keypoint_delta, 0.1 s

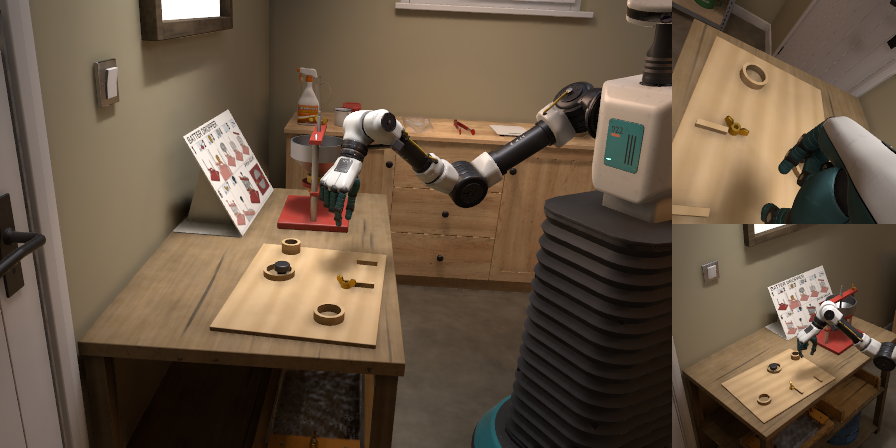R 39 464 1256, 0 100 1, -46 1 -89, 19, tips 15 23 125, 15 70 126, 6 44 74, -10 40 66, -21 39 60. Base. Camera 595, 2 36 93, 100 -5 0

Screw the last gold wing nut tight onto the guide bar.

R504534446489500497508500500t500499500i500500500m500500499r500500500l500500500 B500500500
